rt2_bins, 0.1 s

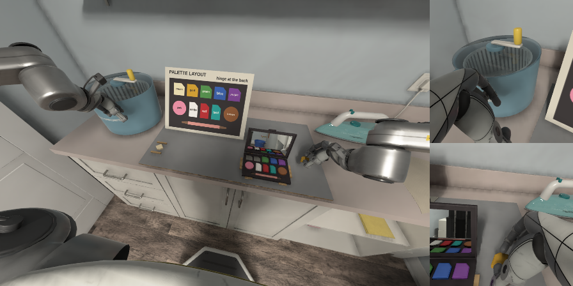R 533 -267 69, 15 42 -89, 94 -35 -1, 10, tips 17 32 122, 18 70 124, 7 48 73, -11 45 65. L 518 451 192, 35 -29 -89, -64 -77 0, 24, tips 15 -22 122, 17 -79 124, 7 -47 80, -11 -44 72. Base. Head 11 47. Camera 132 15 524, 67 13 -73, 19 -98 0

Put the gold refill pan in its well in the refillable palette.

0 128 142 130 128 128 105 255 128 128 128 128 128 128 128 128 128 128 128 128 128 128 128 128 128 128 196 128 128 128 128 128 128 128 128 128 128 128 128 128 128 128 128 128
